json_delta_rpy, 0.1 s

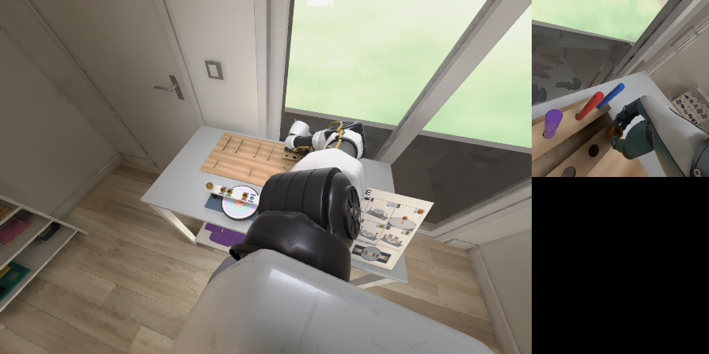R 46 -769 856, 0 0 -100, -85 -52 0, 16, tips 15 30 124, 24 60 126, 6 62 125, -9 40 58, -21 40 53. Base. Head -67 53. Camera 17 -76 1549, 23 -55 -80, -92 -39 0

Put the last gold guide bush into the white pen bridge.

{"arm": {"position": {"x": 20.2, "y": 3.0, "z": 4.9}, "rotation": {"roll": -0.1, "pitch": 0.0, "yaw": 0.4}, "grip": 0.01, "thumb": {"thumb_x": 0.4, "thumb_y": 2.2, "thumb_z": -0.2}, "index": {"index_x": -0.6, "index_y": -0.9, "index_z": -0.3}, "middle": {"middle_x": -0.1, "middle_y": -1.4, "middle_z": -0.2}, "ring": {"ring_x": -0.4, "ring_y": 0.8, "ring_z": -1.0}, "little": {"little_x": -0.2, "little_y": 0.3, "little_z": -1.1}}}
